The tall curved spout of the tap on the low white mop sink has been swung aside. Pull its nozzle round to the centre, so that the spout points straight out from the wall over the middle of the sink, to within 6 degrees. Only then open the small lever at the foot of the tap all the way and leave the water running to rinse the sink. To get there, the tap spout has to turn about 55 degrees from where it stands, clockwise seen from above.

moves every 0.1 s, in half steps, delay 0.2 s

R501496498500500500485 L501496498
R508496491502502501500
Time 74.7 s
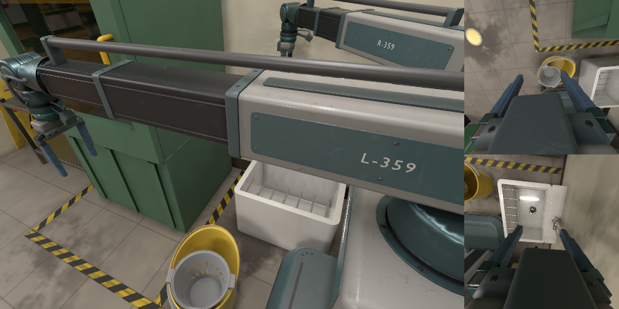C538 R555602514500600499544500590080e562539491 L394602373500600499543501590080e417539362

R519496480503506505500
R538496464507512511500
R555494449509516515500
R569492435512520520500 L501496498
R581488430515526523500
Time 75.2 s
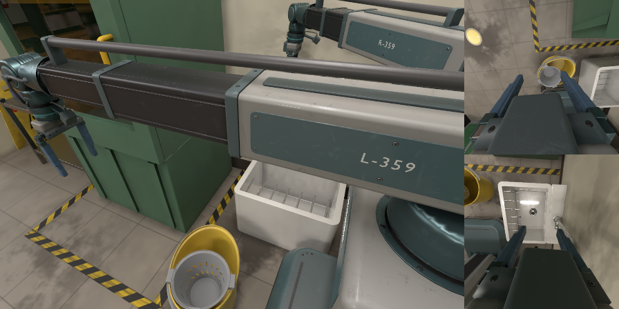C538 R562602507493600504551500586065e572539480 L394602373500600499543501590080e417539362

R590486426515528520500
R593486429513528516500
R598492431506528508500
R604500433497528497500
R609506437487530487500
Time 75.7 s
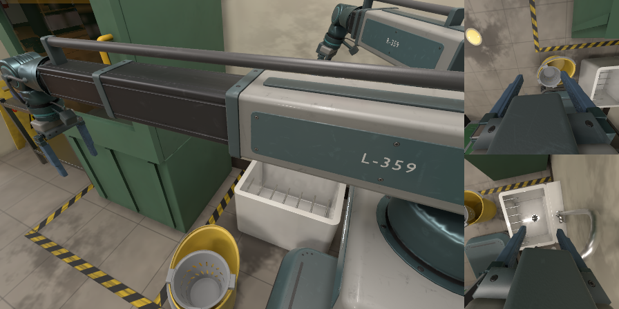C538 R583600490480596518569500572065e594539456 L394602373500600499543501590080e417539362

R615510442480530483500
R612506458483528486500
R605500480494524495500
R582496498504516501500
R555494509509508505500
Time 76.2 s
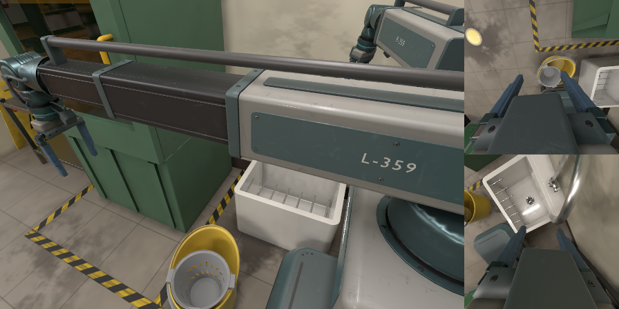C538 R615602475493599512587500549065e615539443 L394602373500600499543501590080e417539362

R531494510507504504500
hold
R503498500501500498500
hold
hold
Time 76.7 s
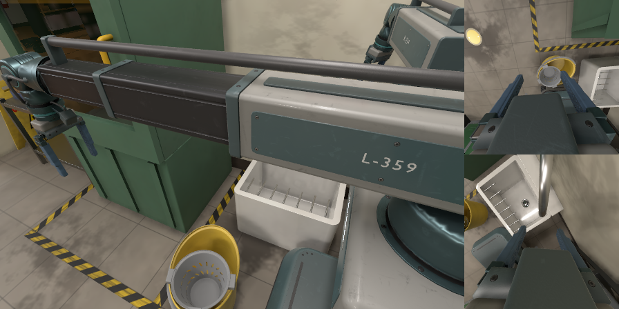C538 R623601477491598517589500546065e622539442 L394602373500600499543501590080e417539362

hold
L500498497
R500506500e500510500 L500506497e500510500
R500522500e500524500 L501522498e500524500
R501536498e500538500 L501536498e500538500
R501548498e499542502 L500548500e500542500
R501556498e498544506 L501556498e500544500
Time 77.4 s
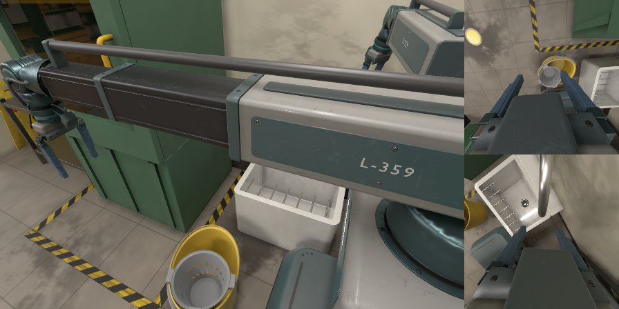C538 R623604477491598517589500546065e621544442 L394606373500600499543501590080e417544362

R498556499e499544504 L501556498e500544500
R500554497e499544502 L501556498e500544500
R501552498e500544500 L500554500e500544500
R501552498e502544501 L501554498e500544500
R501552498e500544500 L501554498e500544500
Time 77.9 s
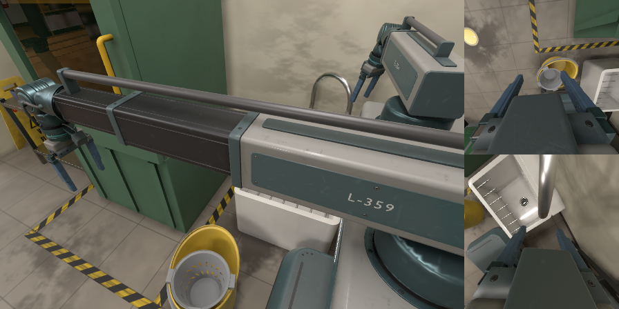C538 R623616477492598516589500546065e621554443 L394617373500600499543501590080e417554362

R501548498e500544500 L501550498e500544500
R501538498e503542497 L500540500e500542500
R501522498e501526498 L500522500e500526500
hold
hold
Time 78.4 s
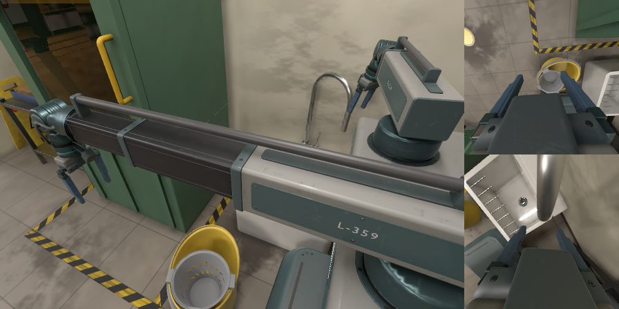C538 R623628477491598517589500546065e621566442 L394629373500600499543501590080e417566362

R495494509503500503483
R491494521507500504500
R485492531509498505500
R481492536511498506500
R483492533511500506500
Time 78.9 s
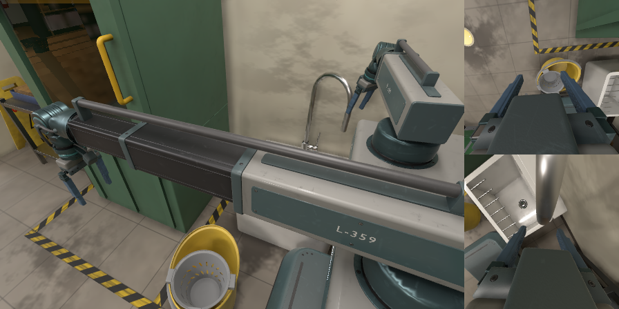C538 R622628480490597520589500546065e621567444 L394630373500600499543501590080e417567363

R488492524509500505500
R494494513
hold
hold
R500498497500500500472
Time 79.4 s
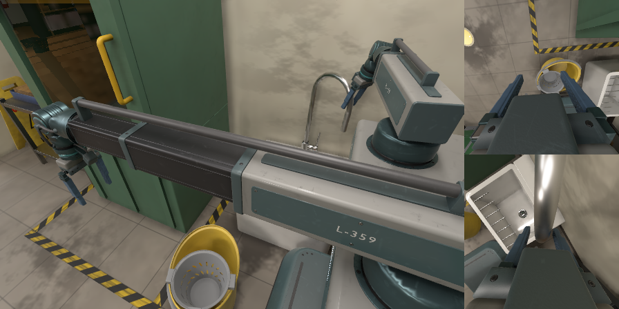C538 R618627487486595527588500547048e620567446 L394630373500600499543501590080e417567363

hold
hold
hold
hold
hold
hold
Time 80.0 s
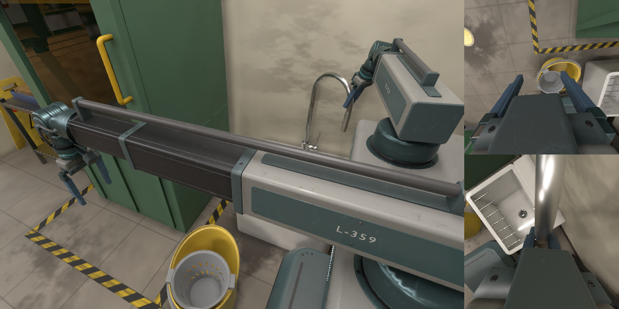C538 R618627487486595526588500547023e620567446 L394630373500600499543501590080e417567363

R494500495498504499496
R486502489494508498500
R474504484491512498500
R467506480490516497500 L501498498
R460506480488520495500
R457504480488520495500
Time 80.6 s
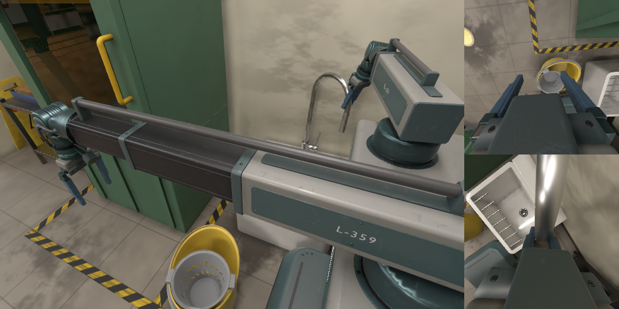C538 R615628485489596524591500542023e617567446 L394630373500600499543501590080e417567363

R454504483490520497500
R453502487490520497500
R449502489493522496500
R447500492494522498500
R447500495497522497500
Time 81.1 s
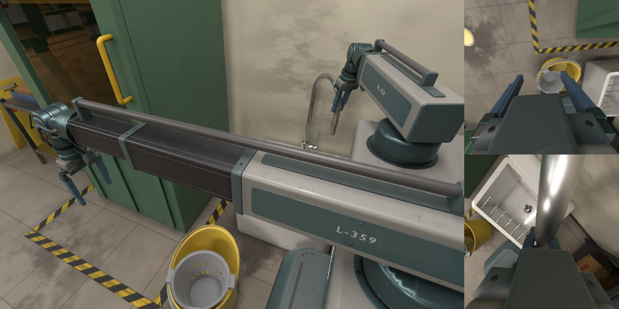C538 R602629480496599515598501522023e602567446 L394630373500600499543501590080e417567362

R446498500498522499500
R446498502503522500500
R448496506504522498500
R448496509504522498500
R449494512504520498500
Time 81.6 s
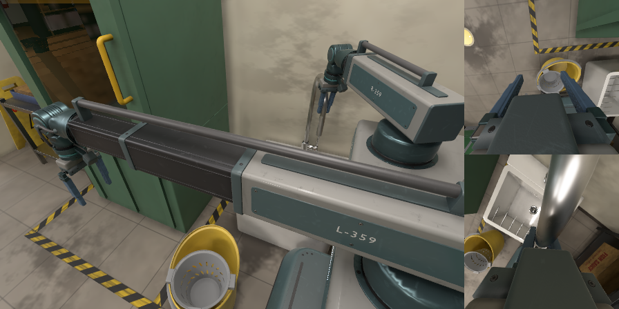C538 R588629480499599515600501500024e589567445 L394630373500600499543501590080e417567362

R452494515506520499500
R456494516505520497500
R466494513505516497500
R475494511504510498526
R489496504501506498500
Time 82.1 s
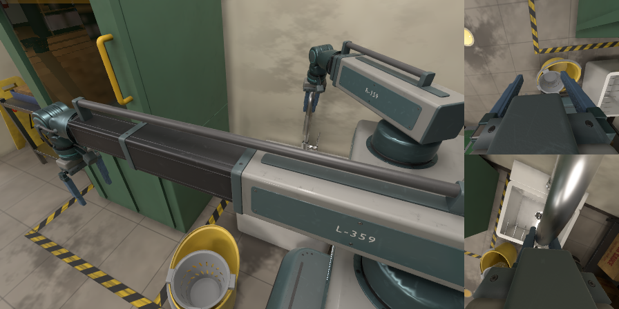C538 R575629483503598520598501481024e579567447 L394630373500600499543501590080e417567362

hold
hold
hold
hold
R501498498
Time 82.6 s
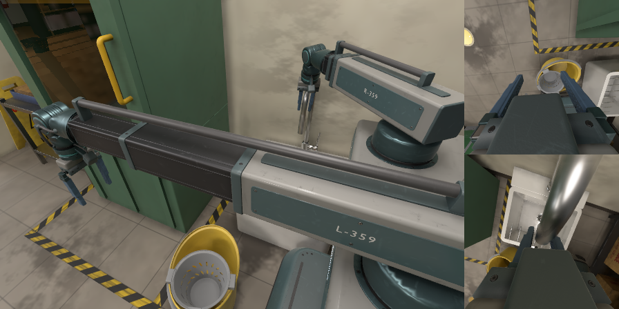C538 R572628485504598521597501475039e576567448 L394630373500600499543501590080e417567362

hold
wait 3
R503498497
hold
hold
hold
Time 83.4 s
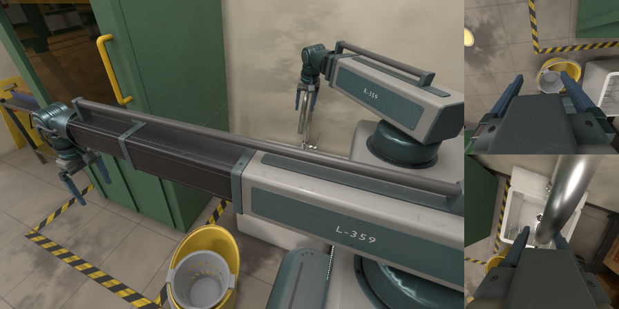C538 R572629485505598521597500476050e576567448 L394630373500600499543501590080e417567362

R495498481497500500500
R491500461493500502500
R498502446487500503500
R511504442481500505500
R532504449478500505500
R549502463478500505460
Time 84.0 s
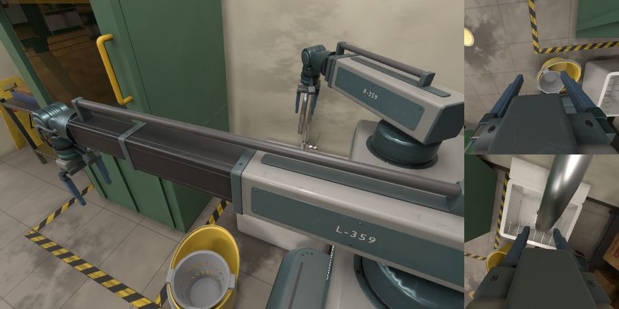C538 R571629478504599516597500476050e576567444 L394630373500600499543501590080e417567362

R567500488487500503460
R582498513500500500460
R586496537513504500500
R582494555521508499500
R574490564528512497463
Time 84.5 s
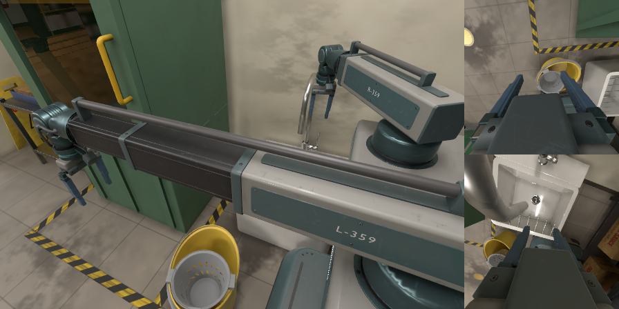C538 R586630471500600503597500476050e589567445 L394630373500600499543501590080e417567362

R565486569530516499500
R556486580523516501500
R553490590516514503500
R552492594512512502500
R550492593509510502500
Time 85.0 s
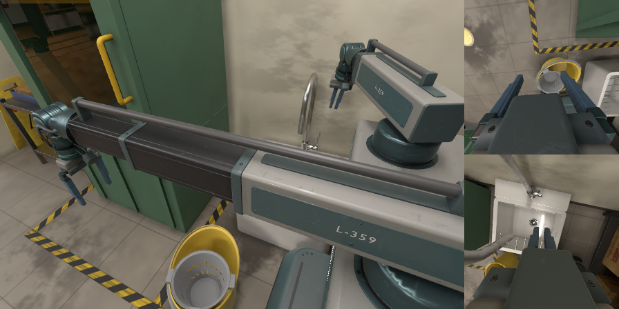C538 R606628492502597525593508464008e605567453 L394630373500600499543501590080e417567362

R547492591507508504500
R544494585506506505500
R533494566505506504500
R521496543
R510496519
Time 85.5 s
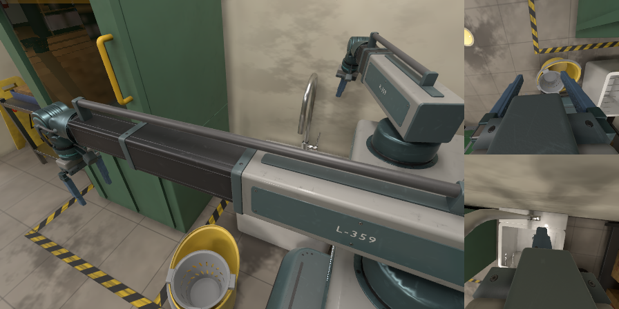C538 R619627516500595531590514458000e615567473 L394630373500600499543501590080e417567362

R505496504
hold
hold
hold
hold
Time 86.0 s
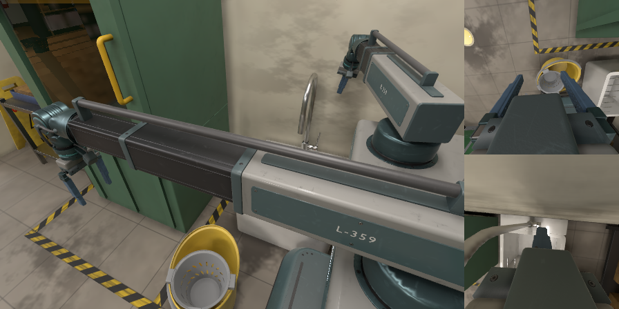C538 R621627520501595532589514457000e617567476 L394630373500600499543501590080e417567362

R501500498 L500500497
R501506498 L500506497
R501514498e500518500 L501514498e500518500
R501524498e500526500 L501524498e500526500
R501532498e500536500 L500532500e500536500
R500540500e499540502 L500542500e500540500
R500548500e499544504 L501548498e500544500
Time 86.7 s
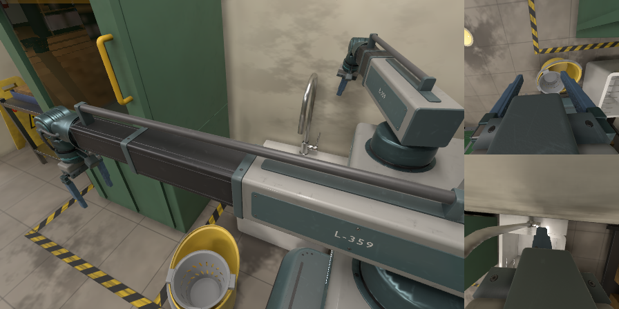C538 R621630520501595532589514457000e617571476 L394634373500600499543501590080e417571362

R500554497e499544507 L501554498e501544498
R500552497e500544503 L501554498e500544500
R501552498e500544503 L501554498e500544500
R501552498e500544503 L501556498e500544500
R501552498e500544503 L500554500e500544500
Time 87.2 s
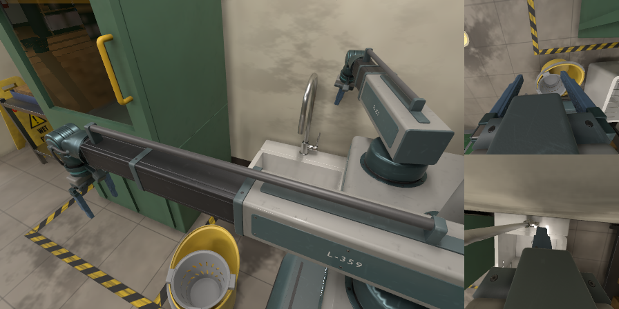C538 R621644520501595531589513457000e616585477 L394647373500600499543501590080e417585362

R501552498e500544500 L500554500e500544500
R501552498e500544500 L501554498e500544500
R501550498e500544500 L500554497e501544498
R500550500e500544500 L500554497e500544500
R500550500e499544502 L501554498e500544500
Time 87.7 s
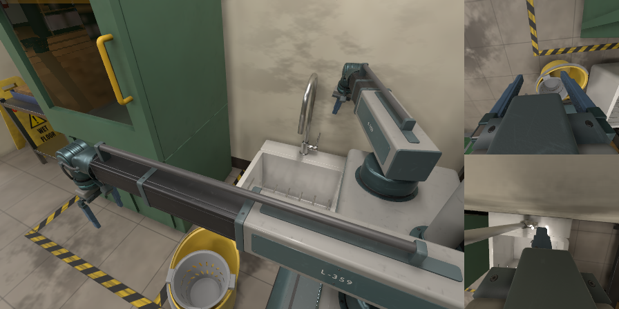C538 R621655520501595530589513457000e617595477 L394658373500600499543501590080e417595362

R501550498e499544502 L501554498e500544500
R501554498e500544503 L500556500e500544500
R501552498e500544503 L500554500e500544500
R500552500e499544502 L501556498e500544500
R501550498e498544499 L501552498e501544498
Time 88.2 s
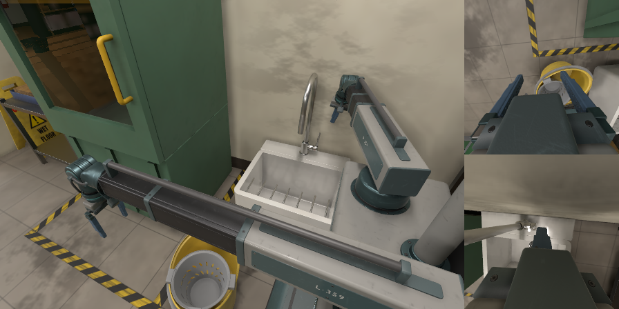C538 R621669520501595530589513457000e617610477 L394672373500600499543501590080e416610362

R501552498e500544500 L501554498e500544500
R500550497e500544500 L500552500e500544500
R498550499e500544500 L500554500e500544500
R500550500e499544502 L500554497e500544500
R501548498e500544500 L500550497e501544498
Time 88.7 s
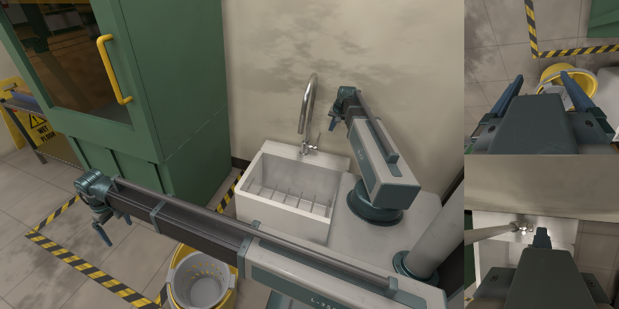C538 R621681520501595531589513457000e616623477 L394684373500600499543501590080e417623362

R501540498e499544494 L501544498e500544500
R501530498e499536494 L500532500e500536500
R501516498e500520497 L500518500e500520500
R500504500e500508500
hold
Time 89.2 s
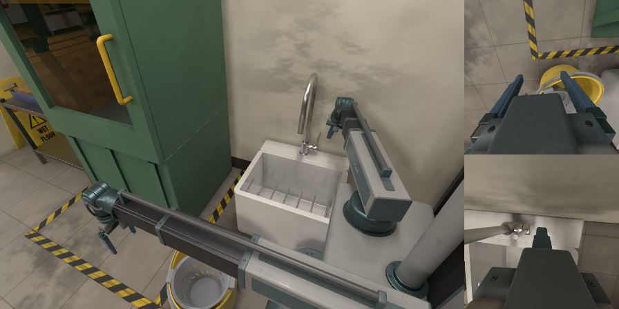C538 R621692520501595532589514457000e617633476 L394695373500600499543501590080e416633362

hold
hold
R500498513
R497498526
R490498531
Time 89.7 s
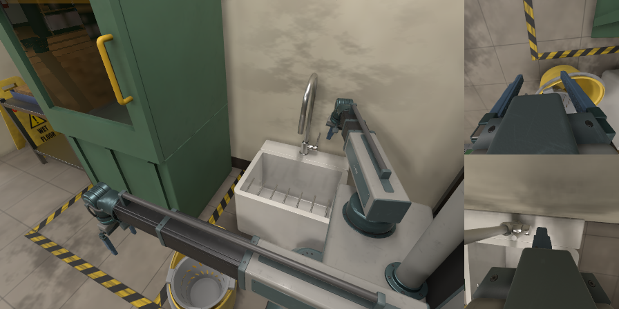C538 R621692522501595532589514457000e616633477 L394696373500600499543501590080e417633362

R484496529
R477496525
R472496518
R471496510
R473496501
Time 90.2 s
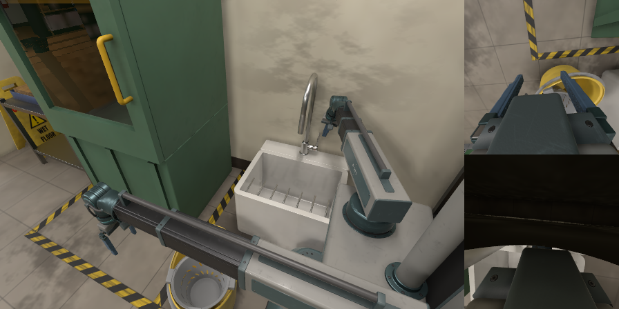C538 R616693529501595532589514457000e612633484 L394696373500600499543501590080e417633362

R477496487
R483496473
R484496466
R482496462
R482496459
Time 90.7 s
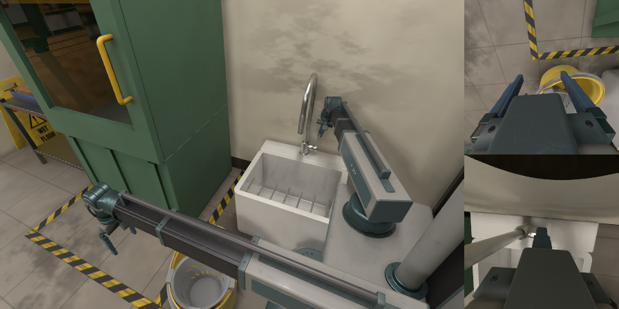C538 R611693526501595532589514457000e608633482 L394696373500600499543501590080e416633362

R483496460
R484496463
R484498463
R484498463
R484498466
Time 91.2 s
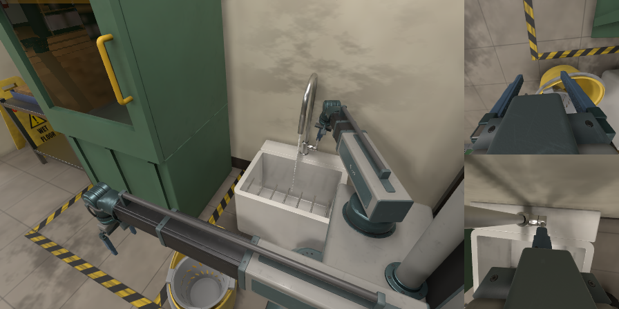C538 R606692517501594533589514457000e605633473 L394696373500600499543501590080e417633362

R487498471
R489498475
hold
hold
L501498498
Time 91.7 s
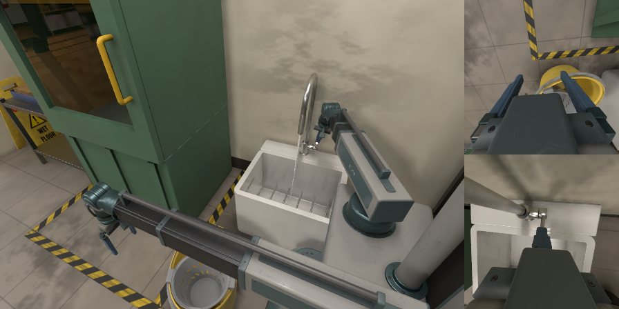C538 R604692513502594534589514457000e602633466 L394696373500600499543501590080e417633363

hold
R493502484
R499502492
R511502499
R529502496
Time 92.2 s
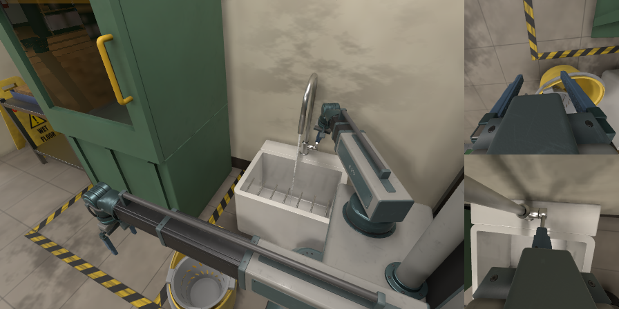C538 R604692513502594534589514457000e602633466 L394696373500600499543501590080e417633362

R546500488 L500498500
R553498474498496499500
R557496462501490496540
R562496450501484493540
R567498441500480490540
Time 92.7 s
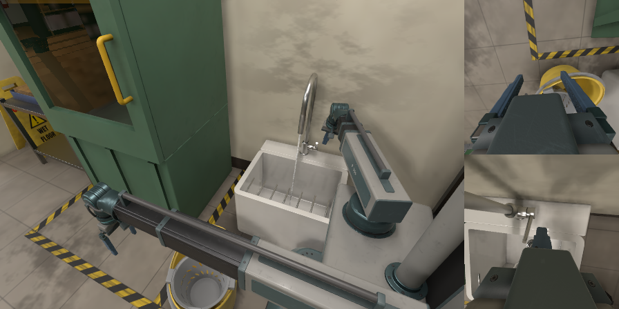C538 R614692509501595532590513459000e609633465 L394696373500600499543501590080e417633362

R568498437499478489540
R565498437499478489540
R550496448499482489540
R535496464499488492540
R518498481498494496535
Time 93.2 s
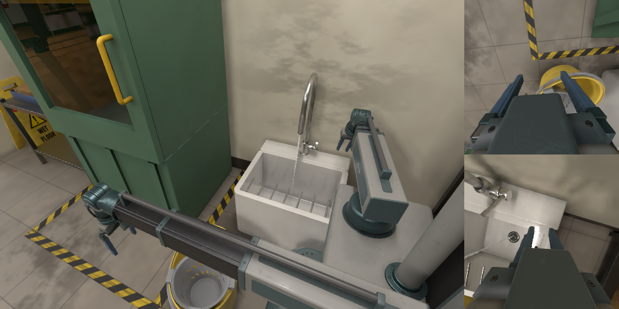C538 R632692492503594533598504478045e623633448 L394696373500600499543501590080e416633362

hold
hold
hold
hold
hold
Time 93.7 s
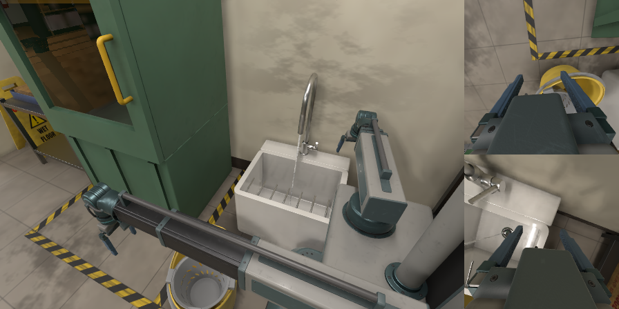C538 R634693489504595532598502481080e624633446 L394696373500600499543501590080e416633362

R500496500
hold
hold
hold
hold
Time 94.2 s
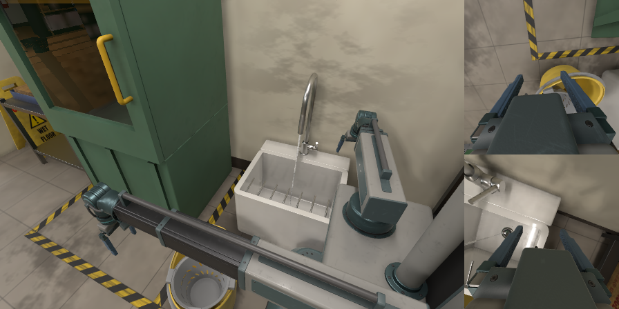C538 R634693489504595532598502481080e624633446 L394696373500600499543501590080e417633362

hold
hold
hold
hold
hold
